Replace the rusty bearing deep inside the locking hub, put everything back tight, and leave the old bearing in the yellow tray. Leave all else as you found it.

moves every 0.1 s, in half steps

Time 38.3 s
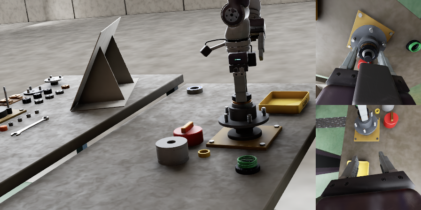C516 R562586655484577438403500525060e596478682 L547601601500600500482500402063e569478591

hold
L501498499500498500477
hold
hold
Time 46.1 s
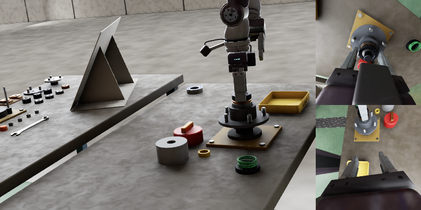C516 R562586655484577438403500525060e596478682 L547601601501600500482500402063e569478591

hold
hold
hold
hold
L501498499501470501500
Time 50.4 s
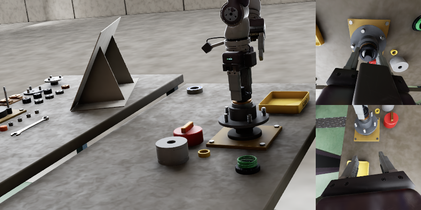C516 R562586655484577438403500525060e596478682 L547601600501600500442500419063e570478591

hold
hold
L501498499500518500500
L501496499501556501500
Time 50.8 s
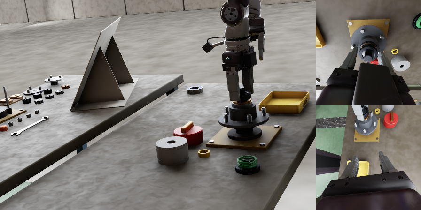C516 R562586655484577438403500525060e596478682 L547601601501600500434500425063e570478591

L500494500500586503500
L501496499499598501500
L503498500499598499500
L501500499500600500500
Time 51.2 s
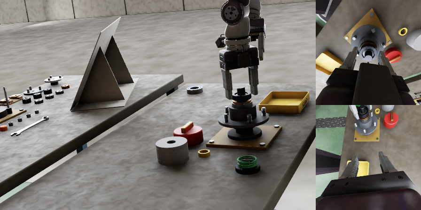C516 R562586655484577438403500525060e596478682 L547600601500600500401500484063e570477591

L500500500500598500500
L501500499500598500500
L503500500500598500500
L503500500499598501500
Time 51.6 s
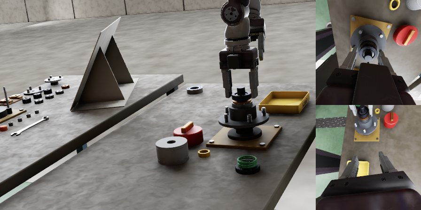C516 R562586655484577438403500525060e596478682 L547601601500600500411500545063e570478591

L501500499499580501500
L501498499500544500500
hold
hold
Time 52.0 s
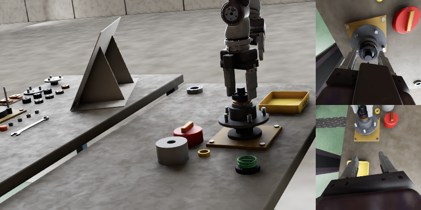C516 R562586655484577438403500525060e596478682 L547601600500600500433500574063e570478591

L501498499500500500500
hold
hold
L503500500500500500477
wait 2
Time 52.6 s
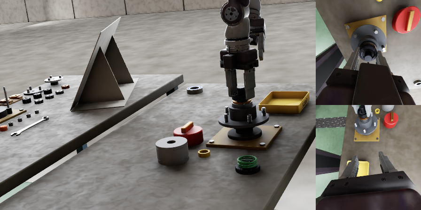C516 R562586655484577438403500525060e596478682 L547601601500600500433500574051e570478591

hold
L501498499500482500500
L501498499500444500500
L501496499500414500500
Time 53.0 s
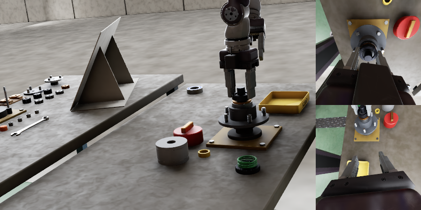C516 R562586655484577438403500525060e596478682 L547601601500600500421500562051e570478591

L503496500500402500500
L503496500500402500500
L503496500501400501500
L503494500501400501500
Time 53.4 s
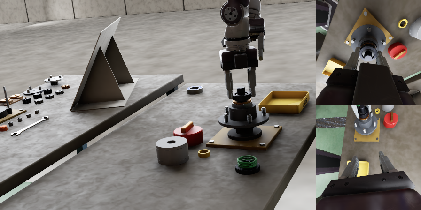C516 R561586655484577438403500525060e596478682 L547601601500600499401500488051e570478591

L503494500503400500500
L503494500501402501500
L503494500500402500500
L501494499500420500500
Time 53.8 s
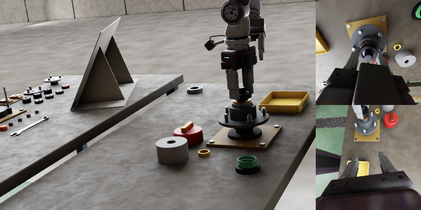C516 R562586655484577438403500525060e596478682 L547600601500600500432500426051e570477591

L501498499501456499500
hold
L503498500500498500500
hold
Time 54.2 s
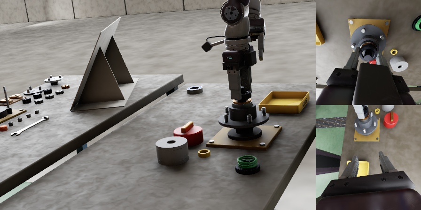C516 R562586655484577438403500525060e596478682 L547600601500600500442500419051e570477591

hold
L501498499
L501496499
L501490499
L501480499
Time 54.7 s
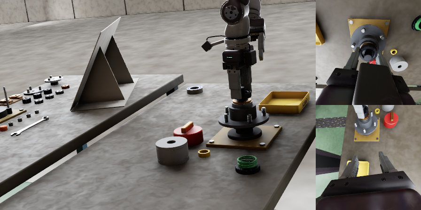C516 R562586655484577438403500525060e596478682 L547599600500600500442500419051e571477591

L503466500
L501452496500510500500
L496440486500532500500
L490448475500556500500
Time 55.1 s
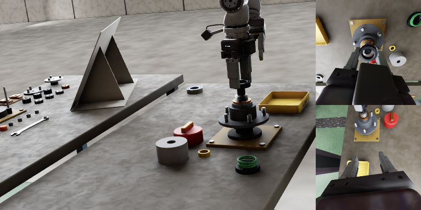C516 R562586655484577438403500525060e596478682 L547591599500600500434500425051e576470588

L485470465499578501500
L483492459497594500500
L483504456497598500500
L483506456500600500500
